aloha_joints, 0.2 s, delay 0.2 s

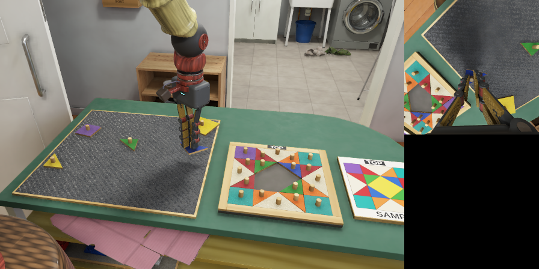R joints 22 23 34 84 1 39 12, 583 -215 937, 0 1 -100, 56 83 1, 11. Torso joints 287. Camera -115 -405 1430, 82 19 -55, 22 -98 -1
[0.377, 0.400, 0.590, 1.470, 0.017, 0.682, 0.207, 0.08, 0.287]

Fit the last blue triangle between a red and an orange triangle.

[0.573, 0.465, 0.564, 1.398, 0.001, 0.715, 0.416, 0.06, 0.287]
